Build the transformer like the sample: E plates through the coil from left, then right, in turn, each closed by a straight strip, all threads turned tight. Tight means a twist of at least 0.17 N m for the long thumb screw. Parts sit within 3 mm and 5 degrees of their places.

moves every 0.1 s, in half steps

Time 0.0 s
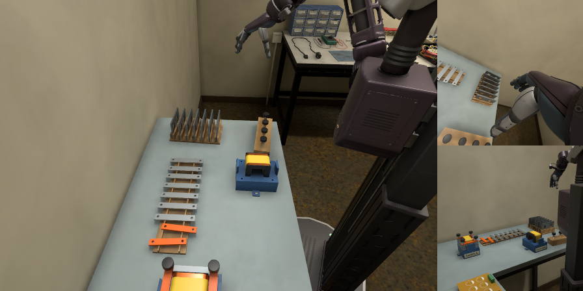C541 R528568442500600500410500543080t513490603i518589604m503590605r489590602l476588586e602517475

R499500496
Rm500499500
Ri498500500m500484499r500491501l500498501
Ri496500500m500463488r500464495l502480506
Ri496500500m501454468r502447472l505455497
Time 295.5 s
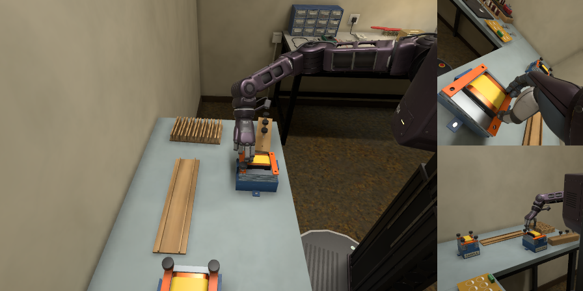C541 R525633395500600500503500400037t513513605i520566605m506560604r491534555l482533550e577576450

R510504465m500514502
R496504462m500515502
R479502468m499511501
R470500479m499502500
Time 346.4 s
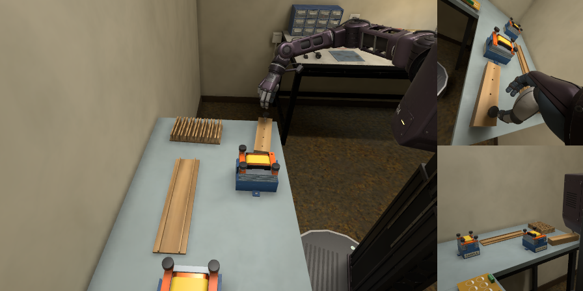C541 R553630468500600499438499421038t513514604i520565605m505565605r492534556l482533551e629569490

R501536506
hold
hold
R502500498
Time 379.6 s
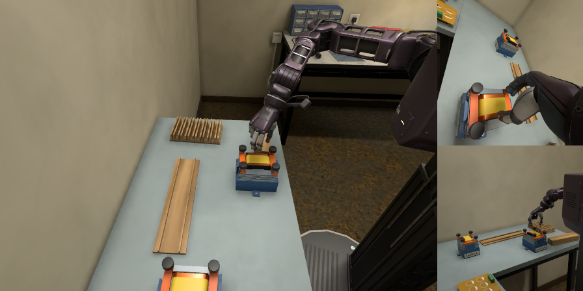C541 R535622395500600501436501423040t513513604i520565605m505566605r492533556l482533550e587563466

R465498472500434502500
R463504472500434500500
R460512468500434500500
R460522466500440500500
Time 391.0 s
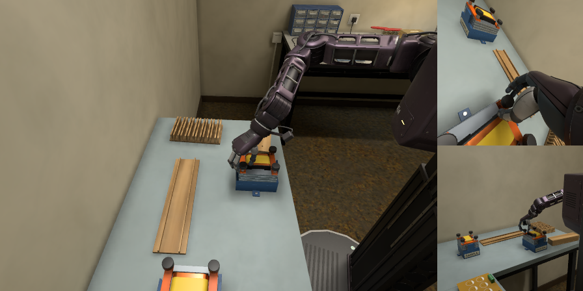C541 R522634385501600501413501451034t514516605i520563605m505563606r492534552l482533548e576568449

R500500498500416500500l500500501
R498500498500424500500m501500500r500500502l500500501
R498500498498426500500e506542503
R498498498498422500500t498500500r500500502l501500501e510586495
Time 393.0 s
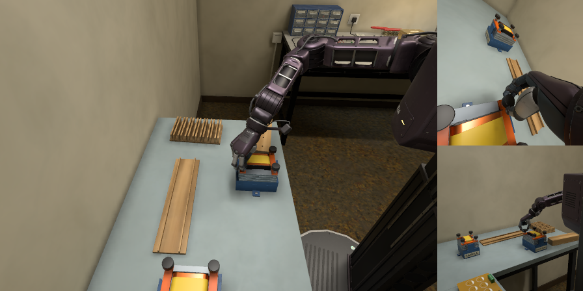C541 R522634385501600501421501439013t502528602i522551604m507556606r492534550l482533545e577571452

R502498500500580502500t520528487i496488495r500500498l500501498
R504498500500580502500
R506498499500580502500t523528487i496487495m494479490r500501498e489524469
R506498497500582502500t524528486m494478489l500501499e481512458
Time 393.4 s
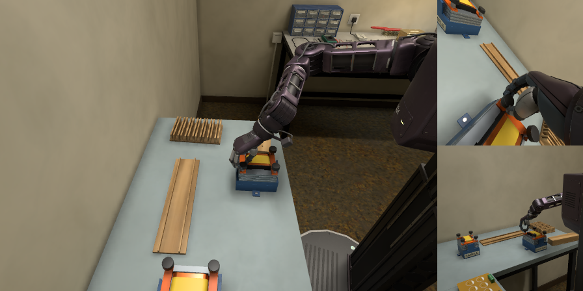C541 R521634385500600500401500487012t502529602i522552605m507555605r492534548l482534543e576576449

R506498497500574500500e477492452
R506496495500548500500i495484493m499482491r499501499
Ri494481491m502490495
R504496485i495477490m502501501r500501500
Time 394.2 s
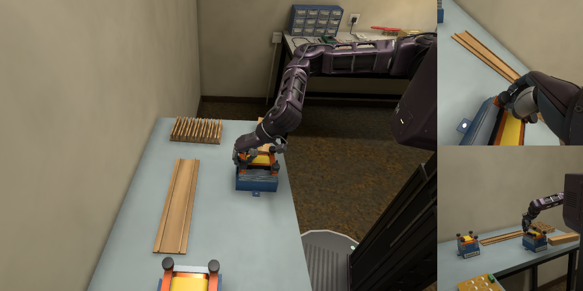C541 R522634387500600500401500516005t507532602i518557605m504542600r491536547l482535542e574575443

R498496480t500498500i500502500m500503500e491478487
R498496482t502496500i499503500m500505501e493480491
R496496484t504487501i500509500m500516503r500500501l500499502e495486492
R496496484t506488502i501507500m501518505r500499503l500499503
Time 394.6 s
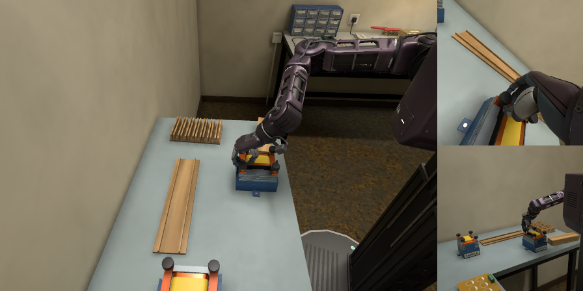C541 R522634387500600501401500516019t509523603i518564605m504546600r492535548l482534543e573572442

R496486484t504487502i502507500m501527505l500499505
R497476486t502493501i502501500m502524503r500499505l500500503
R500466498i501498500m501508501l500500503e499470506
R502462502m500497501r500500503e496458500
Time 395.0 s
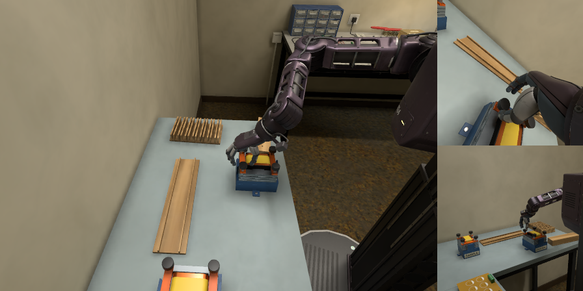C541 R521630385500600500401500515041t512514604i520565605m506570605r492534553l481534548e572569441

R504472500r500500502e496462496
Rt501500500m500496500r500500502e498474498
Rl500500501
R500498498l501499502
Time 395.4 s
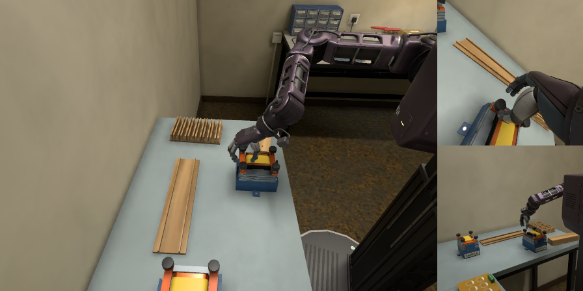C541 R521627385500600500401500515038t513514604i519565605m505565605r492534555l481534549e572563441

hold
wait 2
R502500500
hold
hold
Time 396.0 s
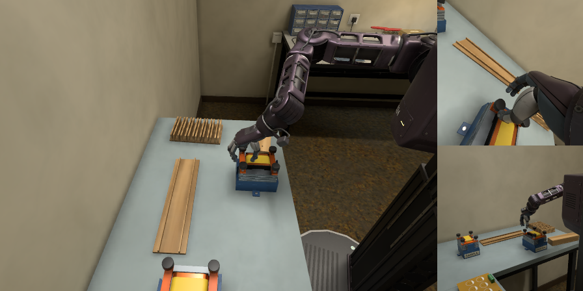C541 R521627385500600500401500515038t513514604i519565605m505565605r492534555l482533550e572563441

hold
R503492506500482500500t500499500i500501500m500501500
R503484512500464500500
R504478522500446500500
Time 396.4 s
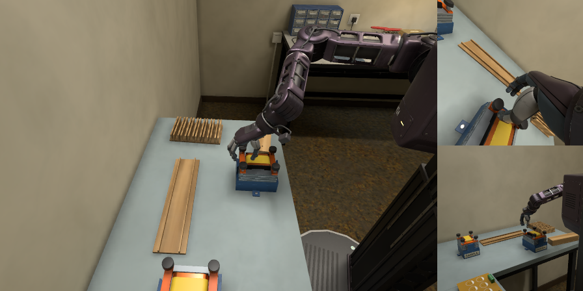C541 R521626386500600500400500504039t513514604i520565605m505566605r492534555l482533550e573562445

R502478524500438500500
R502482524500434500500
R502486522500432500500e522472538
R502492522500432500500
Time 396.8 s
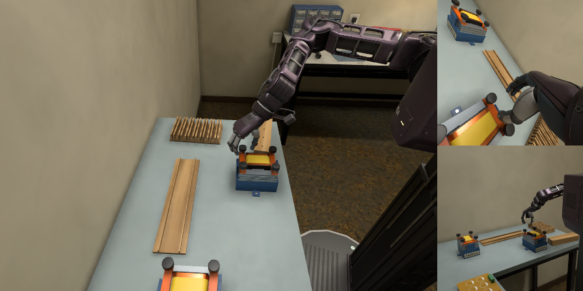C541 R522622391500600500408500461040t513513604i520565605m505566605r492534555l482533550e578558455

R502496522500432500500
R502500522500432500500
R502498522500432500500
R502500520500432500500
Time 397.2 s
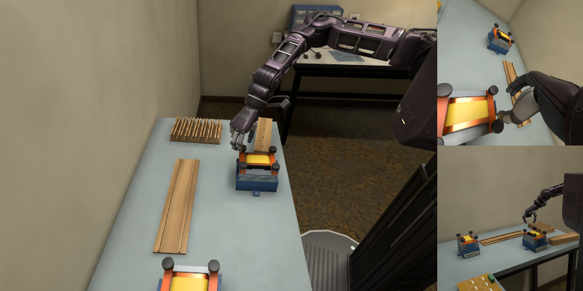C541 R522622396500600500431500428040t513513604i520565605m505566605r492534555l482533550e581557459

R504500520500432500500
R504506522500430500500
R505514526500432500500
R503526526500436500500
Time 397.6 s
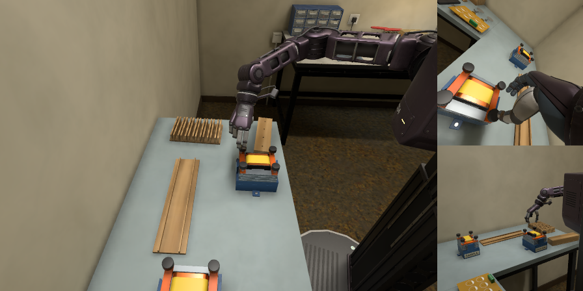C541 R522622401501600500470500405040t513513604i520565605m505566605r492534555l482533550e581568458

R502536524500446502500
R504544516500464502500
R503546508502482500500
R502532500502494500500
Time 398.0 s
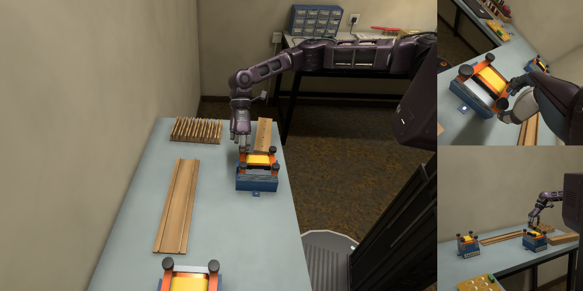C541 R522631405500600500502500400040t513513604i520565605m505566605r492534555l482533550e579575453

hold
hold
hold
hold
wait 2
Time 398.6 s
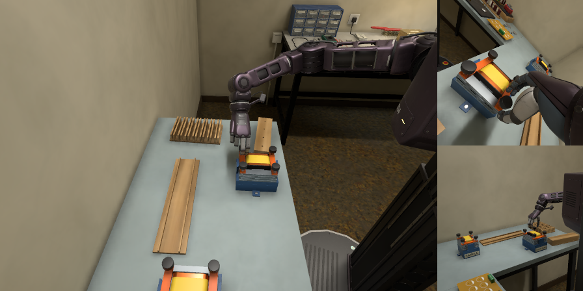C541 R522633405500600500502500400040t513513604i520565605m505566605r492534555l482533550e579576452

R500502500t500512500i500488500m500488500
R500506502
R500506502t500511500i500488500m500488500
R500502500500500502500t500503500i500498500m500497500
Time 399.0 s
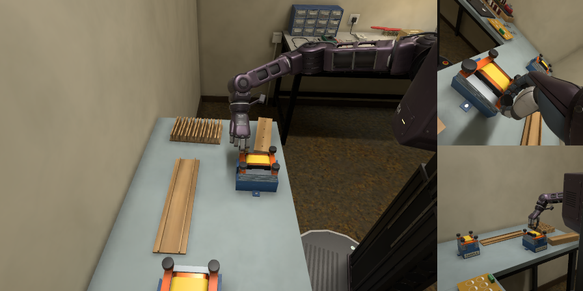C541 R522634406500600500502500400020t513523605i520556606m506556606r492534555l482533550e579577452

R502502502t500504499i500496499m500496499
R502502502t502516494i499490496m499491495r500500498l500500498
Rt503527489i498484494m499485493
R500500502500506500500t503529487i497483493m499484492r500500497l501500498
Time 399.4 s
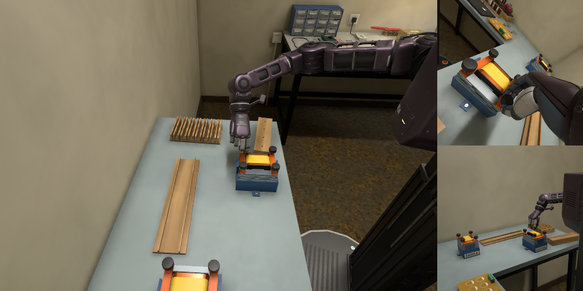C541 R522634406500600500502500400017t513525604i521554605m505555605r492534554l482533549e579577453

R502500502500534500500i497482494m500484493l501500498e517488532
R502500500500566500500t504528487r500500498
R504500500500584500500r500500498l500500498
R504500502500590500500m498483492r500500498l500500498e520450542
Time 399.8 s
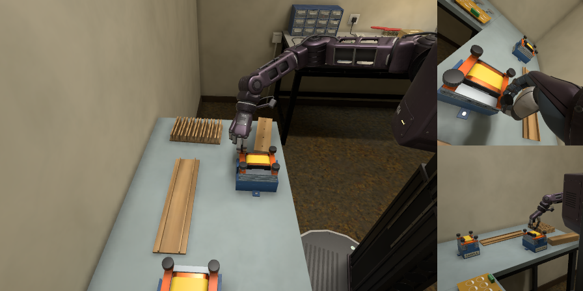C541 R522634406500600501460500408016t512526604i522554606m507555605r492534551l483533546e583574460

R504500500500584500500
R506500499500576500500i495483493r500500498l500500498e503444512
R506502499500570500500
R506502497498572500500
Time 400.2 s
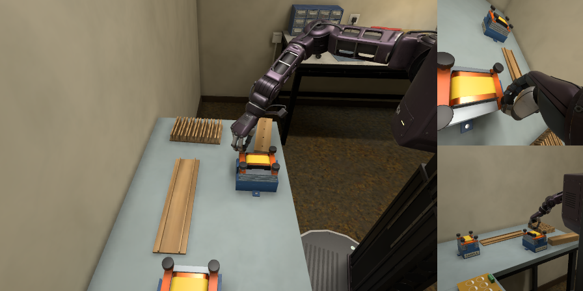C541 R523634405500600501420500439016t512526604i520555606m504555605r492533549l482533544e584564463

R506500497500576500500t506528487r500501499l500501499
R504500498500582500500
R504500498500586500500
R504500496500590502500
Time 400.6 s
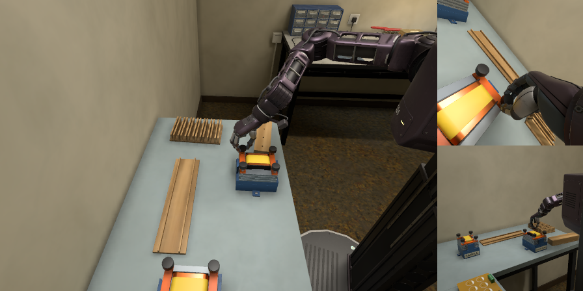C541 R523634405500600500401500483016t514526604i520555606m504555605r492534548l482534544e584569462

R504500496500586502500t503527488i497481493r499501499l500501499e471516457
R506500495500558500500
R506500495500526500500
hold
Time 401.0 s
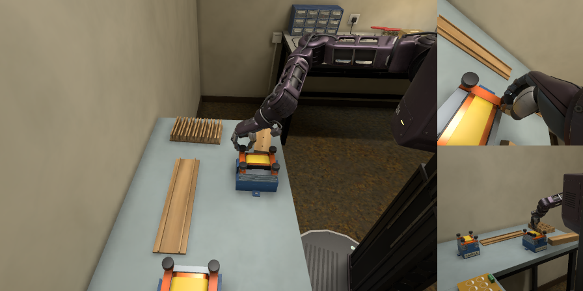C541 R523634405499600500403499523016t514526604i519555606m504554605r491535547l482535543e580571456

hold
R504500498t502521492i499485495m500488495r500501500
R502500498t500507498i500495499m500496499
R500500498t500499500i499501500m500501500r500499500
R498500498500494500500t500497500i499503500m500503500r500499500
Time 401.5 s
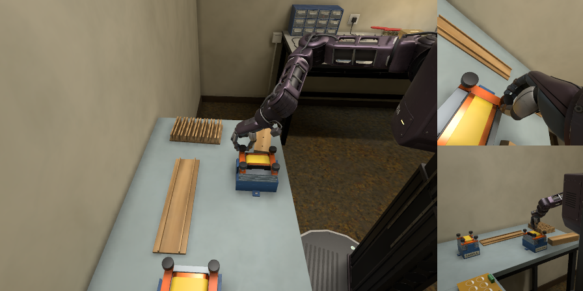C541 R523634405499600500403499523019t514524604i520556606m504555606r491535547l482535543e580571456

R498500498500460498500t500496500i499505500m500505500e510484519
R500500498500422498500t500492500i500508500m501508500r500500503l500499503
R502498498500398500500t499492500i500505500m501505500r500499503
R504498498500394500500t499495500i501502499r500499506l501499505e515456525
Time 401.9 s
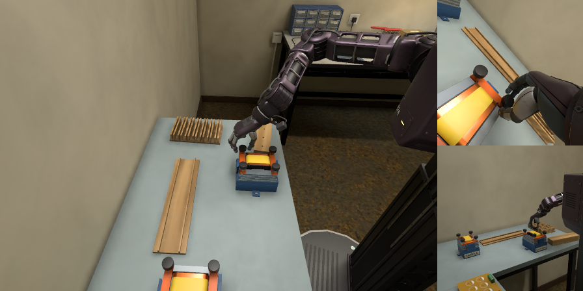C541 R523634405501600500402501481033t513517604i519563606m504563605r491534550l482534545e583568461

R502498498500408500500t499499501l500500503
R498496498498424502500i500499500l500500502
R496496498498434502500t500501500r500500502l500500501
R496496498500434502500l500500501e507544505
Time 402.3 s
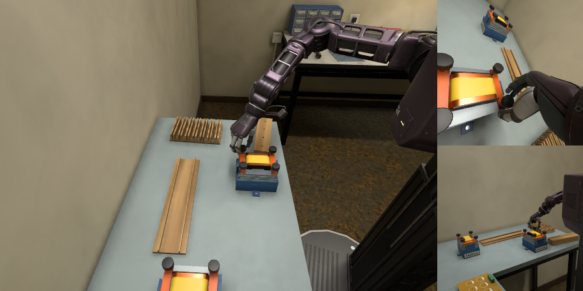C541 R522634405500600500427500432034t513516605i520563605m505563605r492534554l482534548e583561462

R500498498500426500500e506580499
R504500500500420500500t500505500i500495500m501495500r500500501l501499502
R504500500500408500500t500506500i500494500m501494500
R502500498500404500500t501512498i500494499m500494498r500500499l501500500
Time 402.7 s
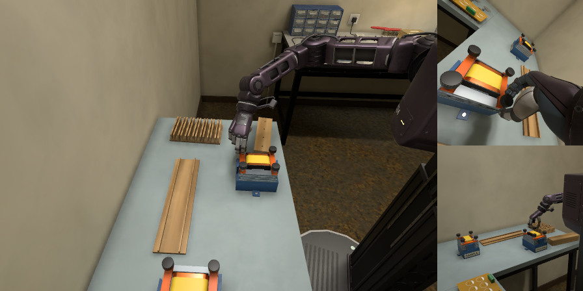C541 R522634406500600500471500404026t513520604i520559606m506559606r492533556l482533550e583574459

R502498498500428500500t500504500i500494500m500494500r500501500l501500500
Rt500500501i500499500l500499500
R502500502502492502500t499503499i500498499m500499500
R502500502502502502500t501516495i499493497m500495497r500500498l500500498
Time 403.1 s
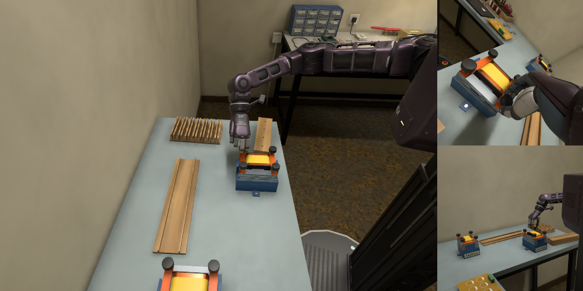C541 R522634406500600500502500400021t513523605i520556606m505556606r492534556l482532550e579577453

R502500502500526500500t502525490i498487496m499489495
R504500500500554500500t503528487i498484494m499486493r500500498l501500498e525486544
R504500500500572500500t503523491i498486496m500488495r500500498l501500498
R504500500500576500500t503526489i498483495m500486494r500500498
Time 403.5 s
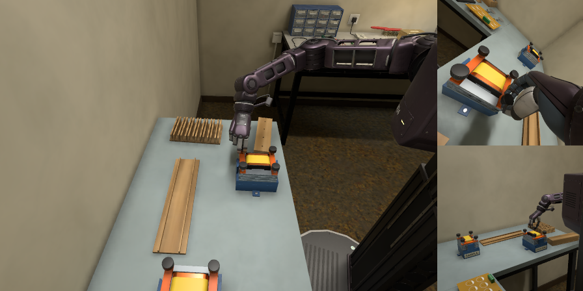C541 R522634406500600500474500404017t512526603i520556605m505555605r492534553l483533547e583575459

R504500500500578500500t504527487i498483494m500485493r500500498l500500498
R504500500500576500500r500500498l500500498
R506500497500574500500r500500498e505458514
R506500497500572500500
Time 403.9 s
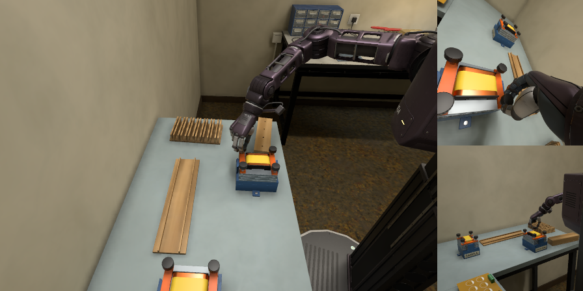C541 R523634406500600500430500429016t512526603i521555605m506556605r492534550l482533545e585567464

R506500495500574500500t505527488r500500498l500501499
R506500495500576500500
R504498496500578502500
R504498496500578502500
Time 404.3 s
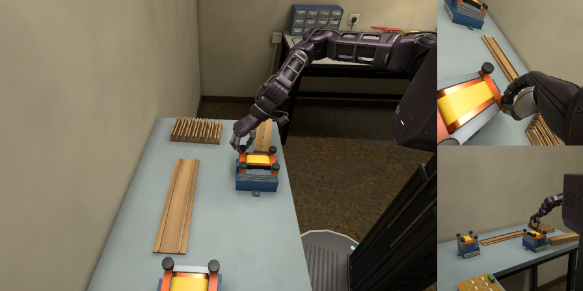C541 R523634406500600500404500472016t512526603i521555605m506556605r492534549l482534544e585570464

R504498496500578502500t506527488r500501499l500501499e479520468
R503498494500576500500e472504461
R503498494502558500500
hold
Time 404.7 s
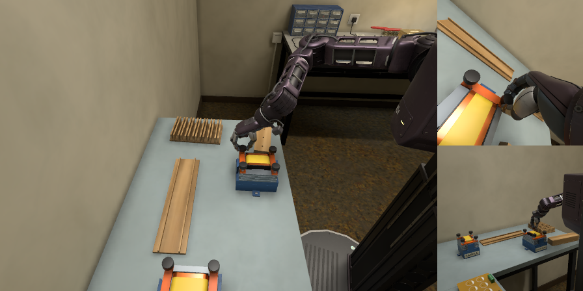C541 R523634405500600500402500520016t512526604i521555605m506556605r492535548l482535543e581573457

R504498496t506527487i497483494r499501499
hold
R504498496500500500500
Rt504518493i498488496m499489496e498492498
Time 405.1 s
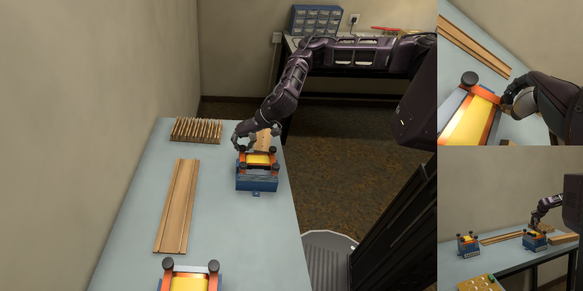C541 R523634405500600500403500523016t513526603i521556605m506556605r491536547l482535543e580573457

Rt501504499i499497499m500497499
R502498496t500498500i500501500m500501500e496488496
R500498496t500497500i500503500m500503500e496490496
R498498496500488500500t500493500i500506500m500506500r500499501l500500501e500488504
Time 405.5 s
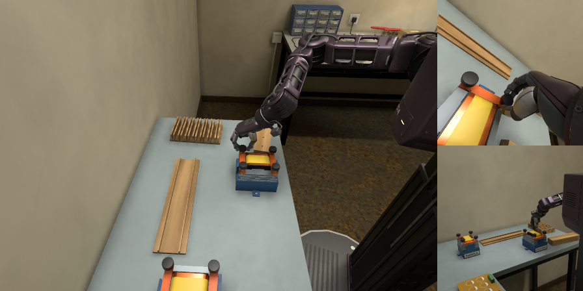C541 R523634405500600500403500523021t513524604i521558605m506558605r491536547l482535543e580571456

R498500496500452500500t500491501i499507500m500507500r500499504
R500500498500416500500t500494501i499503500m500504500r500499503l500499504
R502500500500396500500m500501500r500499505l500499503e524464538
R502498500500396500500m500499500
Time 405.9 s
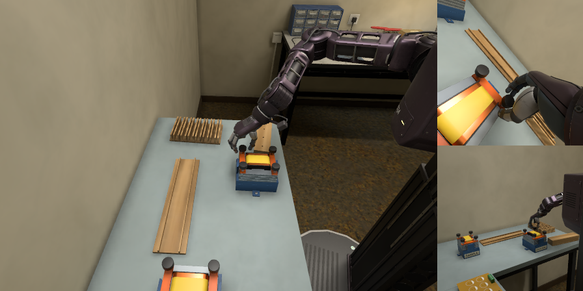C541 R523634405501600500403501477034t513516605i520563605m506564605r491534551l482534546e583567462

R502498498500412500500r500500504l500500501
R500498496500426502500r500500502l501500501
R498496498500434502500e500504500
R498498498500432502500r500500501l500500501e509558507
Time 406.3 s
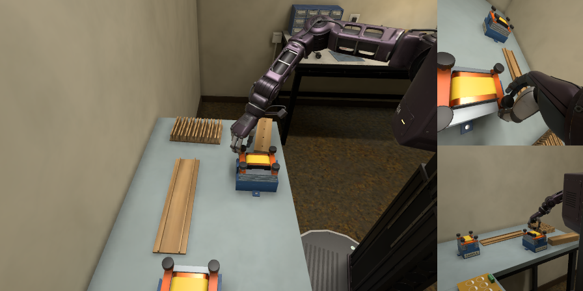C541 R522634405500600501428500430034t513516605i520563605m506563605r491534555l482534548e583561462

R502498498500426500500l500500501e508590501
R504500500500418498500t500505500i500495500m500495500l500499502
R502500500500406500500
R502500498500406500500t500505500i500495500m500495500
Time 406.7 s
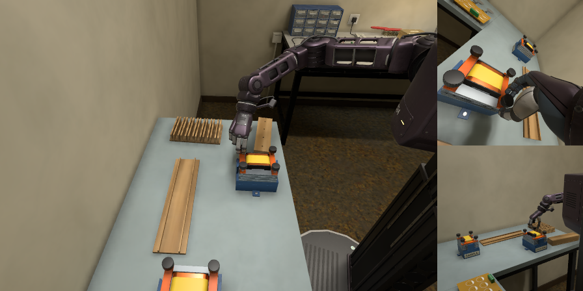C541 R523634406500600500475501403027t513520605i520559605m506559605r491534556l482533549e582575459

R502498498500436502500t499505500i500495500m500495500
R502498502t499504500i500495500m500495500
Rt500499500i500495500m500495500
R502500502500506500500t500506498i499496499m499497499
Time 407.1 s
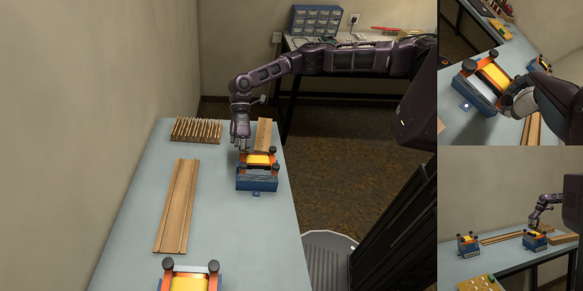C541 R523634406499600500503500400021t513522605i520555606m506556606r491534556l482533550e579577453

R502500502500532500500t501519494i498491497m499491496r500500498l501501499
R502500502502560500500t503529488i498485494m499486493l501500498
R502500502502574500500t504530487i498484494m499484493r500500497l501500498e531476551
R502500500500578500500m499484492l501500498
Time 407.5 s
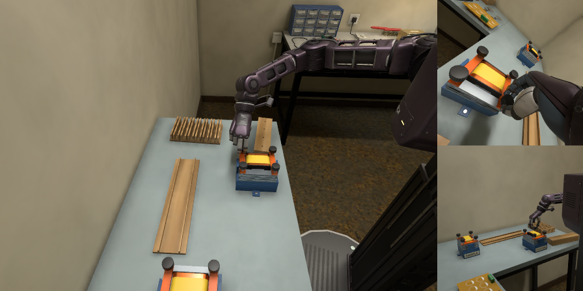C541 R523634406500600501471501404016t512526604i521554605m505555605r491534554l482533548e583576460

R502500500500578500500r500500498l501500498
R504500500500578500500i497484494r500500498l500500498
R504500500500578500500r500500498l500500498
R506500499500578502500
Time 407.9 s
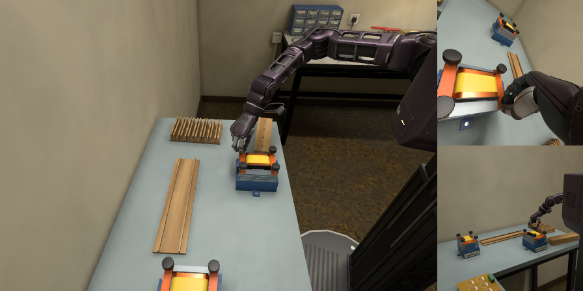C541 R523634405501600501427501431016t512526604i520554605m504555605r492533551l482533546e585568464

R506500499500578502500m501484493r500500498l500501498
R504500500498578502500
R504498500498580502500
R504498498500580502500t506527488r500501498l500501499
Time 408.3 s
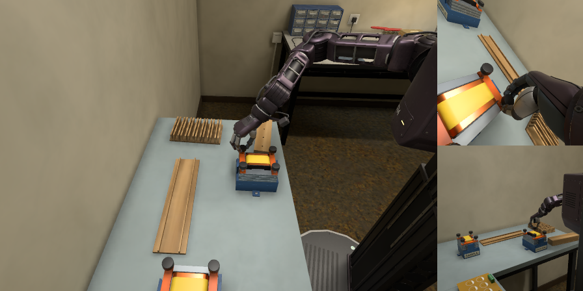C541 R523634405500600500404500470016t510526604i521554605m506556605r492533549l482534544e585572463

R504498498500578500500
R506498497500572500500e474506463
R506498499500548500500t508527488m498482492r500501499
R506498499
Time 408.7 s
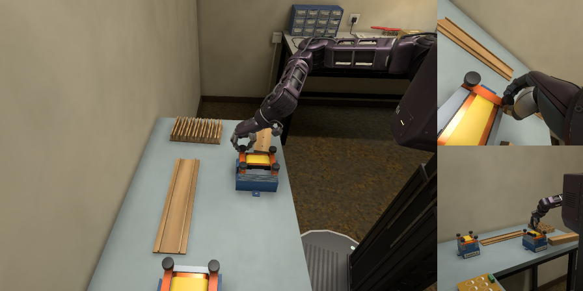C541 R523634405500600500402500522016t509527603i521553605m506557606r492534548l482535543e581574457

hold
Rt510527488r500501499
Rt510526489r500501500
R504498500t505513496i498492498m500491497
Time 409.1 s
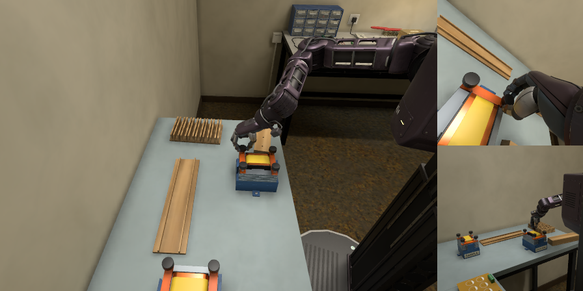C541 R523634405500600500403500523016t510527604i521554605m505557606r492536547l482535543e581574457

R502498500t499500500i499500500m501500500r500499500e496486498
R500498500t499498500i500502500m500503500e494480497
Rm500501500e493482495
R498490500m500501500
